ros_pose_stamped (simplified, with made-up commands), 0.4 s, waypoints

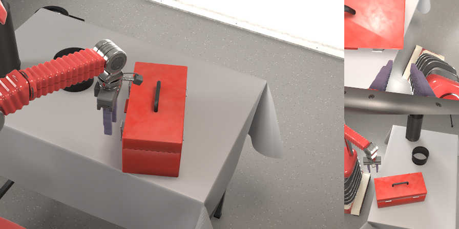R 259 483 1125, 0 0 -100, 24 -97 0, 48. Camera 883 -652 2416, -25 68 -69, 91 40 7
pose: {position: {x: 0.2590, y: 0.4835, z: 1.1252}, orientation: {x: 0.992, y: 0.123, z: 0.002, w: 0.002}}
gripper: {position: 0.0482}

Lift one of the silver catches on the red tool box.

pose: {position: {x: 0.2199, y: 0.5601, z: 1.1083}, orientation: {x: 0.985, y: 0.174, z: 0.003, w: -0.004}}
gripper: {position: 0.0122}
